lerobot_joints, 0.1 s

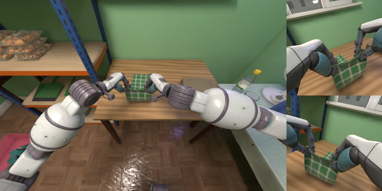R joints 75 51 -68 136 11 -62 83, 614 -25 941, 31 39 -87, 92 11 37, 0, tips 22 48 154, 31 65 156, 5 63 154. L joints 40 38 -21 134 30 -62 40, 621 95 940, 28 -41 -87, -91 18 -37, 0, tips 22 -48 154, 31 -64 155, 8 -64 156. Torso joints 437. Base. Head 0 51. Camera 205 0 1386, 63 0 -78, 0 -100 0
{"right_j1.pos": 74.6, "right_j2.pos": 51.2, "right_j3.pos": -67.8, "right_j4.pos": 135.7, "right_j5.pos": 11.4, "right_j6.pos": -62.3, "right_j7.pos": 83.3, "right_grip.pos": 0, "right_thumb_x.pos": 22.1, "right_thumb_y.pos": 48.0, "right_thumb_z.pos": 153.8, "right_index_x.pos": 30.6, "right_index_y.pos": 65.1, "right_index_z.pos": 155.7, "right_middle_x.pos": 5.0, "right_middle_y.pos": 62.9, "right_middle_z.pos": 153.6, "left_j1.pos": 39.6, "left_j2.pos": 38.2, "left_j3.pos": -21.5, "left_j4.pos": 134.4, "left_j5.pos": 29.5, "left_j6.pos": -62.4, "left_j7.pos": 40.0, "left_grip.pos": 0, "left_thumb_x.pos": 22.4, "left_thumb_y.pos": -47.6, "left_thumb_z.pos": 153.9, "left_index_x.pos": 31.3, "left_index_y.pos": -64.1, "left_index_z.pos": 155.4, "left_middle_x.pos": 7.7, "left_middle_y.pos": -64.4, "left_middle_z.pos": 155.7, "t1.pos": 437.1, "forward.pos": 0.0, "left.pos": 0.0, "turn_left.pos": 0.0, "pan.pos": 0.1, "tilt.pos": 51.5}

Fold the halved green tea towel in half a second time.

{"right_j1.pos": 74.6, "right_j2.pos": 51.4, "right_j3.pos": -67.8, "right_j4.pos": 136.3, "right_j5.pos": 11.3, "right_j6.pos": -62.7, "right_j7.pos": 83.4, "right_grip.pos": 0, "right_thumb_x.pos": 26.5, "right_thumb_y.pos": 86.4, "right_thumb_z.pos": 136.3, "right_index_x.pos": 27.9, "right_index_y.pos": 36.8, "right_index_z.pos": 142.3, "right_middle_x.pos": 6.5, "right_middle_y.pos": 52.6, "right_middle_z.pos": 147.7, "left_j1.pos": 39.4, "left_j2.pos": 38.4, "left_j3.pos": -21.3, "left_j4.pos": 135.1, "left_j5.pos": 29.6, "left_j6.pos": -62.7, "left_j7.pos": 40.1, "left_grip.pos": 0, "left_thumb_x.pos": 26.6, "left_thumb_y.pos": -86.3, "left_thumb_z.pos": 135.4, "left_index_x.pos": 27.6, "left_index_y.pos": -36.9, "left_index_z.pos": 142.2, "left_middle_x.pos": 6.6, "left_middle_y.pos": -50.4, "left_middle_z.pos": 147.2, "t1.pos": 437.1, "forward.pos": 40.4, "left.pos": 0.0, "turn_left.pos": 0.0, "pan.pos": 0.0, "tilt.pos": 51.5}
